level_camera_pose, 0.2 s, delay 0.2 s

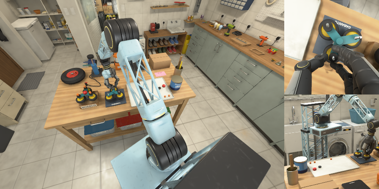R -269 723 725, 12 97 -19, -85 0 -52, 27, tips 0 -23 176, 30 8 178, 0 28 179, -30 6 178. Camera 1710, 0 76 65, 100 0 0
R433681431512597481415500448027t500500500i500500500m500500500r500500500

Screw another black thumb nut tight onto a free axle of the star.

R433681431512597481415500448007t500519492i500491496m500484495r500490495
